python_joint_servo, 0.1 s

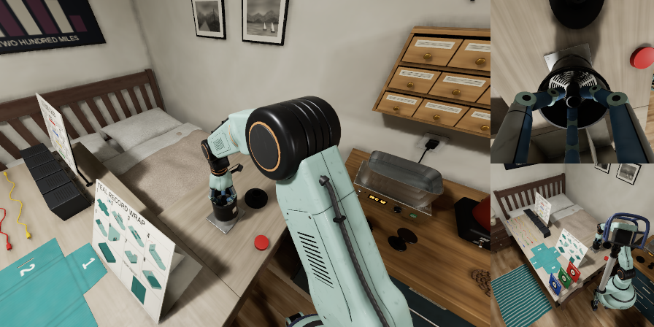R joints -12 30 93 -3 51 -153, 506 106 134, -2 -2 -100, -97 23 2, 27, tips 0 -21 146, 19 11 146, -19 11 145. Torso joints 280. Base. Camera 51 181 719, 70 -26 -66, -35 -94 0
arm.servo_j([-0.209, 0.524, 1.621, -0.050, 0.890, -2.668])
arm.gripper.move(0.027)
arm.move_thumb(0.000, -0.021, 0.146)
arm.move_index(0.019, 0.011, 0.146)
arm.move_middle(-0.019, 0.011, 0.145)
torso.move(0.280)
base.move(0.000, 0.000, 0.000)

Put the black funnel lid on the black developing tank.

arm.servo_j([-0.210, 0.498, 1.609, -0.049, 0.928, -2.670])
arm.move_thumb(0.000, -0.020, 0.146)
arm.move_middle(-0.019, 0.011, 0.146)
